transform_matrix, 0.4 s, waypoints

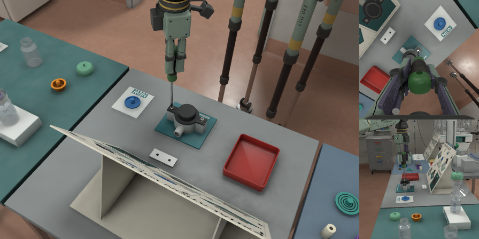R 684 113 220, 1 -2 -100, -47 -88 2, 31. Camera 1087 562 734, -44 -46 -77, -74 68 2
matrix: 0.882 -0.471 0.010 0.684 -0.471 -0.882 -0.022 0.113 0.019 0.015 -1.000 0.220; gripper: 0.031

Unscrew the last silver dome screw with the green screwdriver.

matrix: 0.126 -0.992 -0.014 0.686 -0.992 -0.126 -0.016 0.114 0.014 0.016 -1.000 0.220; gripper: 0.021
